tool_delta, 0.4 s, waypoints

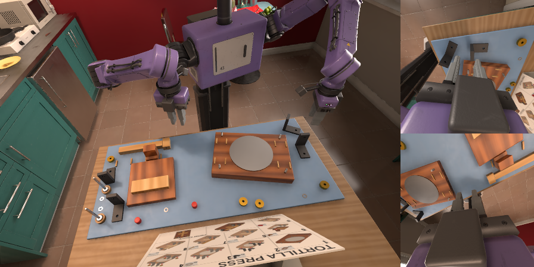R -116 461 464, 1 100 0, -98 1 22, 22. L 379 550 518, 1 100 1, -20 1 -98, 34. Base. Camera 709, -7 76 65, 100 9 0

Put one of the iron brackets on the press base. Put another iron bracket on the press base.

R584645551499500554500 L487518539499499474500 B500500500
